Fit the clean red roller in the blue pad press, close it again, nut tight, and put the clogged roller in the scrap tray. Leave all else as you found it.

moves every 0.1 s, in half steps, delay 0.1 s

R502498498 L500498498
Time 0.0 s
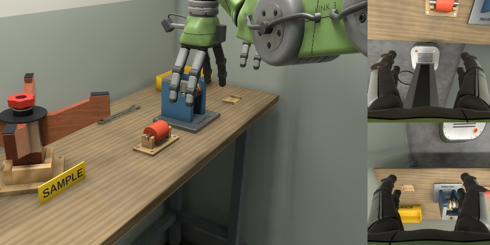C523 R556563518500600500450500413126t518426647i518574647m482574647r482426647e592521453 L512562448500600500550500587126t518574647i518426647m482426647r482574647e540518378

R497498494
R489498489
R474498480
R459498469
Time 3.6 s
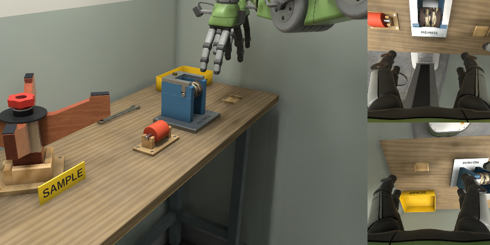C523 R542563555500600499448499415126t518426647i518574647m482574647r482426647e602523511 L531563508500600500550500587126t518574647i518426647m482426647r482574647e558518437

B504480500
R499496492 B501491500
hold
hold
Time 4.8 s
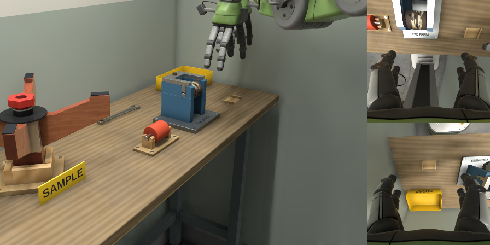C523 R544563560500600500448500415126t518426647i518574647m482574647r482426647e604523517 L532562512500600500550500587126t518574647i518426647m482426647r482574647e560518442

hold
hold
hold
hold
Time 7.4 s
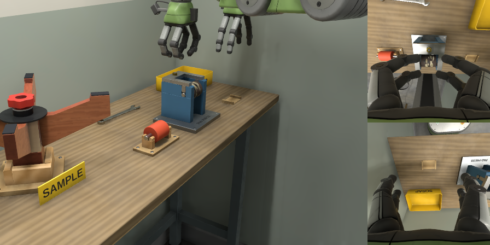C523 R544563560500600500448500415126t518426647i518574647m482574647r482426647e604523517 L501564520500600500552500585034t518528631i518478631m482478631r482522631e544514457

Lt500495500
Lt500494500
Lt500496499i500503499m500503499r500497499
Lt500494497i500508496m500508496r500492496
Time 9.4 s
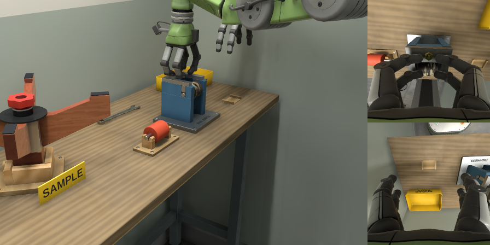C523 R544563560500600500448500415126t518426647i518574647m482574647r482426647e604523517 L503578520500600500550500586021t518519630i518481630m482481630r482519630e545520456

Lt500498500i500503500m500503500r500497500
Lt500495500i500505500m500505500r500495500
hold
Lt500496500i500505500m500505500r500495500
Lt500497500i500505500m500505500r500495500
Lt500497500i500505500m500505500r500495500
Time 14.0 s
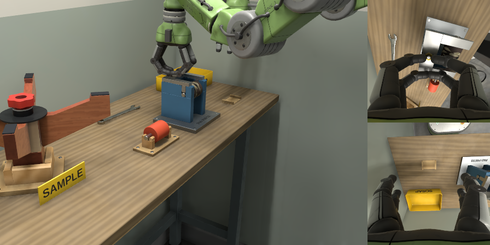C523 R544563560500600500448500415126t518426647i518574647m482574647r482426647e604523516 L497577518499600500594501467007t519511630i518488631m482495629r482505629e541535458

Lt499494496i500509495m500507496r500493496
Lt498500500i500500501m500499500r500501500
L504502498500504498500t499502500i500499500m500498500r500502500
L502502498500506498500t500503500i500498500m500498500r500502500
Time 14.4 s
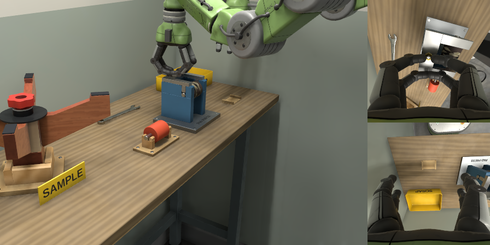C523 R544563560500600500448500415126t518426647i518574647m482574647r482426647e604523516 L497577518499600500594501466007t518511630i518487631m482493630r482506629e541535458

L500502498500512500500t500504500i500497500m500498500r500502500
L498500498500524500500t500506500i500494500m500493500r500507500
L494498503500558500500t500504500i500493500m500491501r500509501
L491498507500594502500i500496500
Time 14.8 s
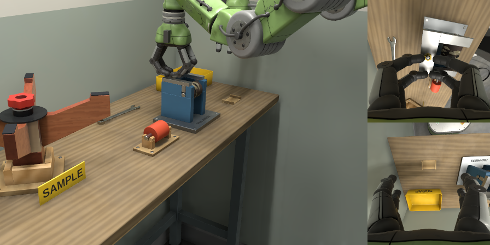C523 R544563560500600500448500415126t518426647i518574647m482574647r482426647e604523516 L496577518500600500588500453017t518516630i518483631m482489630r482511629e541534458

L489498511500612502500t501500500i500501500
L491498515500614500500
L495498514500614500500r500501500
L499498514500614500500
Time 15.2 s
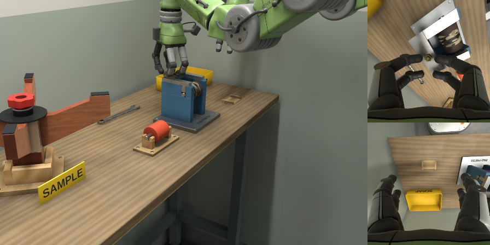C523 R544563560500600500448500415126t518426647i518574647m482574647r482426647e604523516 L494577521500600500525500403019t518517630i518482631m482483630r482516630e539531461

L503498514500614500500
L507498513500614500500
L511498513500614500500
L513500511500614500500
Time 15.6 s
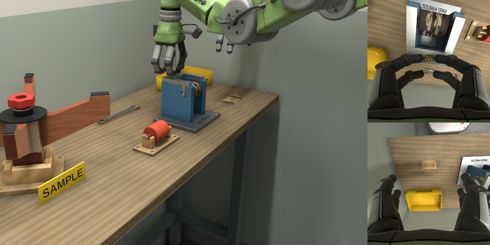C523 R544563560500600500448500415126t518426647i518574647m482574647r482426647e604523516 L495577525500600500443500418018t519517630i518483631m482483631r482517630e539528463

L515498507502612500500
L516498503502614500500
L518498500500614500500
L520500498500614502500
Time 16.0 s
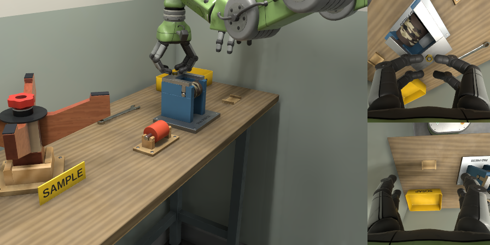C523 R544563560500600500448500415126t518426647i518574647m482574647r482426647e604523516 L498577526500600500401500489018t519517630i518483631m482483631r482517630e541527463

L518498494500614502500
L517500488500614500500
L515498487500612500500
L511498485500614500500
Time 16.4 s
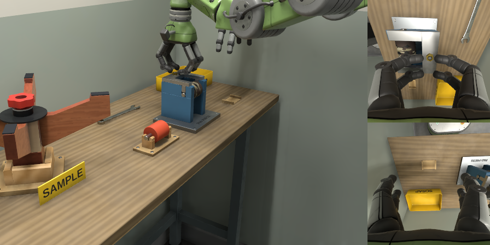C523 R544563560500600500448500415126t518426647i518574647m482574647r482426647e604523517 L502578525500600500427500568018t519517630i518483631m482483631r482517630e543526460

L507498483500614500500
L504500480500614500500
L502500480500614500500
L498498480500614500500
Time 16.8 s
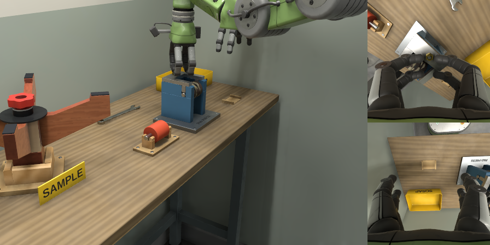C523 R544563560500600500448500415126t518426647i518574647m482574647r482426647e604523517 L503578522500600500504500600018t519517630i518483631m482483631r482517630e545524457

L494498482498614500500
L493500485500606500500
L495498490500566500500
L499498494500524500500
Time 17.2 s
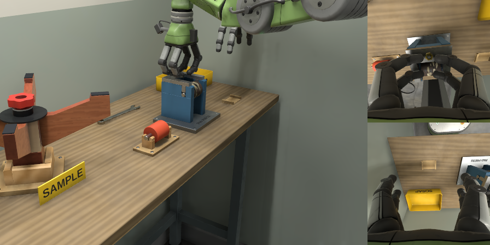C523 R544563560500600500448500415126t518426647i518574647m482574647r482426647e604523517 L502578519500600500573500568018t519517630i518483631m482483631r482517630e545522455

hold
hold
Lt500497500i500503500m500503500r500498500
Lt500495500i500505500m500505500r500495500
Li500505499
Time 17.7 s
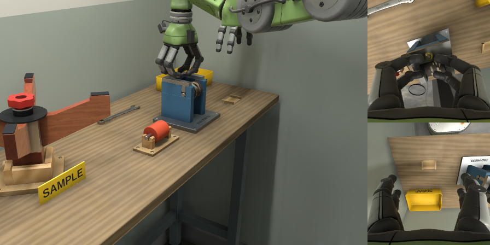C523 R544563560500600500448500415126t518426647i518574647m482574647r482426647e604523517 L502577519500600500577500564016t519516630i518484631m482484631r482516630e545522455

Lt500496500i500505500m500505500r500495500
Lt500497500i500505500m500505500r500495500
Lt500502500i500500499m500505500r500495500
Li500500499m500505500r500495500
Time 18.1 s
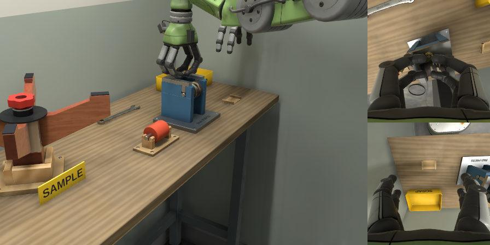C523 R544563560500600500448500415126t518426647i518574647m482574647r482426647e604523517 L501577519500600500576500564008t519512631i518488632m482490631r482510630e545522455

Lm500505500r500495500
Lt500496498i500506497m500505497r500496497
hold
Lt500495499i500507498r500496497
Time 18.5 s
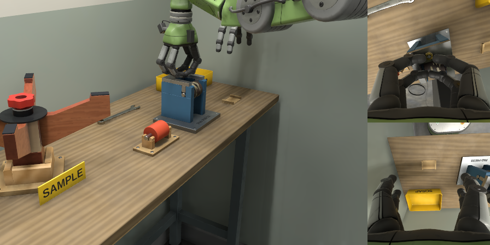C523 R544563560500600500448500415126t518426647i518574647m482574647r482426647e604523517 L501577518500600500576500564008t519512630i518488630m482494630r482507630e545522455

Li500506498
L502500500500492500500
L505502506500452500500
L509502513500408500500i500507497
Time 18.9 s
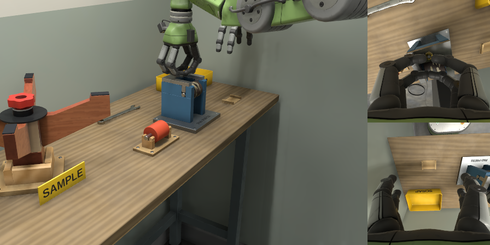C523 R544563559500600500448500415126t518426647i518574647m482574647r482426647e604523517 L502577519500600500572500570007t519512630i518488631m482494630r482506629e545522455

L507502515500386500500
Re498502500 L504502518500382500500e497492514
L499502516500382500500
L495502514500384500500
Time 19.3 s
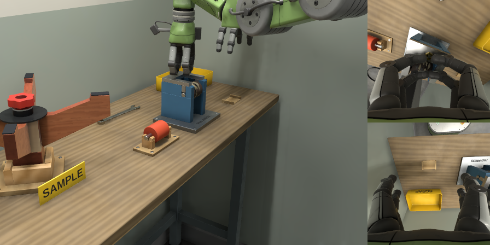C523 R544563560500600500448500415126t518426647i518574647m482574647r482426647e604523517 L503577523500600500497500600007t519512630i518488631m482494630r482506629e545522458

L493502513500384500500
L489502511500384500500
L487502507502384500500
L484502503502382500500
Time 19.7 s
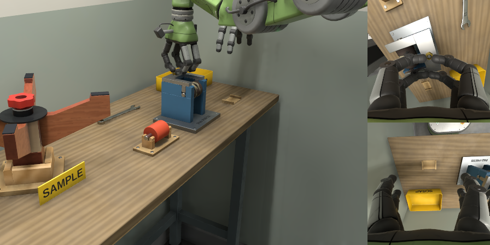C523 R544563560500600500448500415126t518426647i518574647m482574647r482426647e604523517 L501577526499600500422500562007t519512630i518488631m482494630r482506629e542524462

L484502499500382500500
L484502495500384498500
L485502491502384500500
L487502487502384500500t500495497i500507496m500505497r500495497
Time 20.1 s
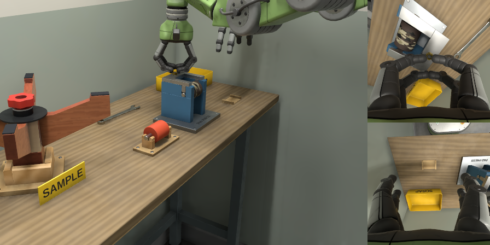C523 R544563560500600500448500415126t518426647i518574647m482574647r482426647e604523517 L497577527500600500402500480007t519512631i518489631m482494630r482506629e540525463

L488502483500382500500
L490502481500382500500t500494496i500509495m500507496r500493496
L494502480500384500500
L498502478500384500500t500493496i500511494m500508495r500492495
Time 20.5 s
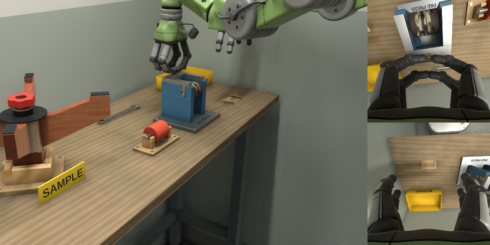C523 R544563560500600500448500415126t518426647i518574647m482574647r482426647e604523516 L494577525499600500452500412007t519512630i518489631m482494629r482506629e539528462

L502502478502382500500
L506502477502382500500t500492496i500512493m500510494r500491495
L510502479500384500500t500492495i500513492r500490494
L515502483500384500500t500491495i500514492m500511493r500489494
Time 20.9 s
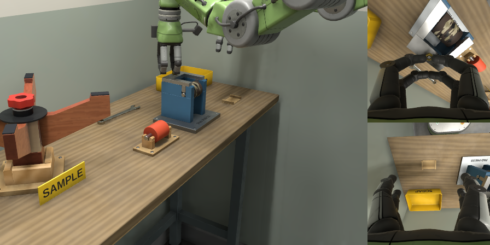C523 R544563559500600500448500415126t518426647i518574647m482574647r482426647e604523516 L494577521499600501537501407007t519512630i518488631m482494629r482506629e540531460

L517502484500384498500i500515491m500511493r500489493
L519502488500392498500t500491494i500516490m500512492r500488492
L513502493500432500500
L508502495500476500500t500490493i500517489m500514491r500487491
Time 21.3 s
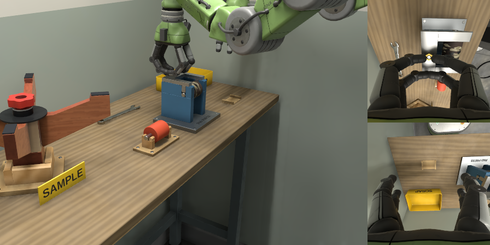C523 R544563559500600500448500415126t518426647i518574647m482574647r482426647e604523516 L496577518500600501592501462007t519511630i518488631m482495629r482506629e541534458

hold
Lt500489493i500519488m500515490r500485491
Lt500491495i500515491m500512493r500488493
Lt500497499i500506498m500504498r500496498
Lt500501500i500499500m500499500r500501500
L504502498498504500500t500502500
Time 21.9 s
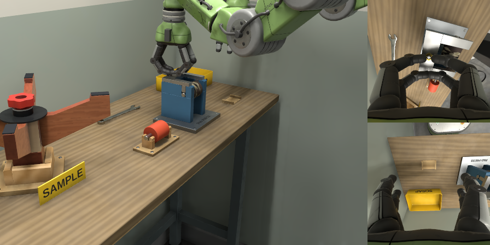C523 R544563559500600500448500415126t518426647i518574647m482574647r482426647e604523517 L497577518500600501594501467007t519511630i518488631m482494630r482506629e541534458

L504502498498506500500t500503500i500498500m500498500r500502500
L502502500500510500500t500503500i500497500m500498499r500502499
L498502500500522500500t500505500i500494501m500493500r500507500
L492500503500558500500i500493501m500491501r500508501
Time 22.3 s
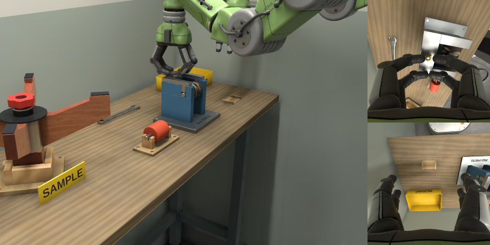C523 R544563560500600500448500415126t518426647i518574647m482574647r482426647e604523517 L497577518500600500591500458015t519515630i518484631m482491629r482509629e541534458

L489498507500594500500t500502500i500495500r500507501
L491496511500612500500i500500499
L493498513500614500500i500502499m500498500r500502500
L495498514500614500500r500502501
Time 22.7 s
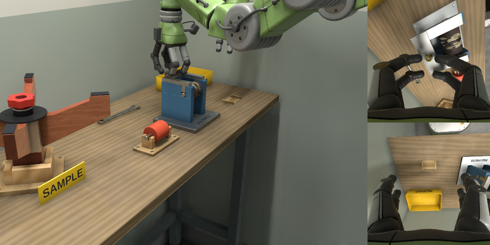C523 R544563560500600500448500415126t518426647i518574647m482574647r482426647e604523517 L494577521500600500536500407020t519517630i518481630m482484631r482516630e539531460

L499498514500614500500
L503498514502614500500
L505498514502614500500
L509498513500614500500
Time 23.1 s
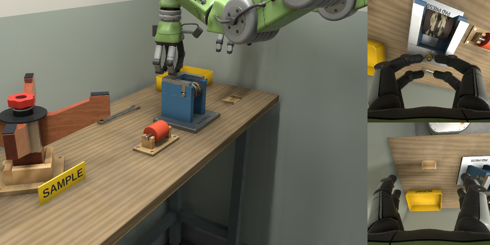C523 R544563560500600500448500415126t518426647i518574647m482574647r482426647e604523517 L494577524500600500453500412019t519517630i518482630m482483630r482517631e539528462

L513498511500614502500
L517498509500614502500
L518500504500614500500
L518498500500614500500
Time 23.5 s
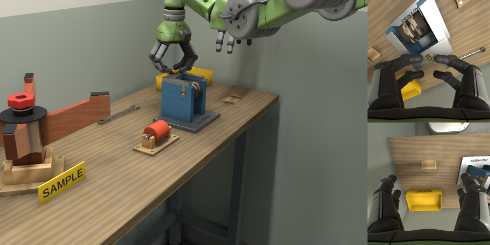C523 R544563560500600500448500415126t518426647i518574647m482574647r482426647e604523517 L498577527500600500402500478019t519517630i518482630m482483630r482517631e540526463

L518498496500614500500
L517498492500614500500
L517500488500614500500
L515500487500614500500
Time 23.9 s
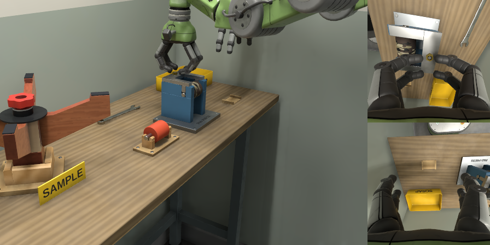C523 R544563560500600500448500415126t518426647i518574647m482574647r482426647e604523517 L501577526500600500420500560019t519517630i518482630m482483630r482517631e543525461

L511500485500614500500
L509498483500614500500
L506498481500614500500
L500498480500614500500
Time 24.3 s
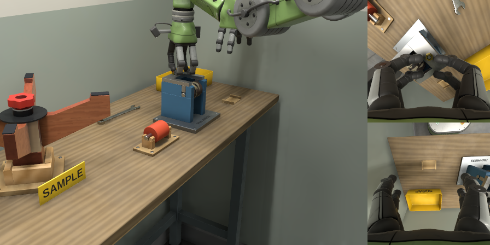C523 R544563560500600500448500415126t518426647i518574647m482574647r482426647e604523517 L503577523500600500493500600019t519517630i518482630m482483630r482517631e545524458

L496500480500614500500
L494500482500612500500
L493498485500604500500
L495498490500566500500
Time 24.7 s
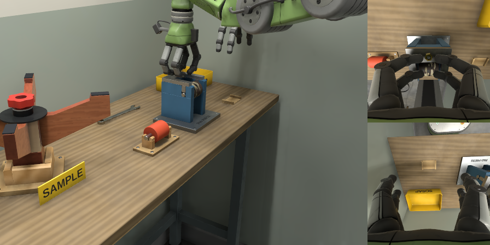C523 R544563560500600500448500415126t518426647i518574647m482574647r482426647e604523517 L502577519500600500569500573019t519517630i518482630m482483630r482517631e545522455

L500498496500524500500
hold
hold
Lt500497500i500502500m500503500r500497500
Lt500495500i500504500m500505500r500495500
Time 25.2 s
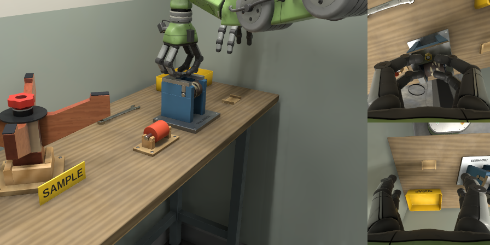C523 R544563560500600500448500415126t518426647i518574647m482574647r482426647e604523517 L501577519500600500576500565018t519517630i518482630m482484630r482517631e545521455

Li500504500
Lt500496500i500504500m500505500r500495499
Lt500497500i500504500m500505500r500495500
Lt500497500i500502500m500505500r500495500
